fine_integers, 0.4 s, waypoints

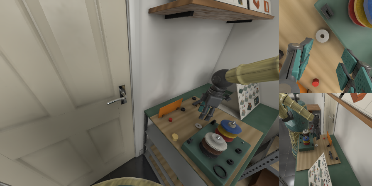R 670 -67 145, -1 0 -100, -99 -15 1, 56. Camera 125 47 562, 70 45 -56, 54 -84 0
67005,-6670,14494,23775,-20512,-131,5641

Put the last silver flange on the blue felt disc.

68865,-6099,6673,18468,-25480,-29,5643
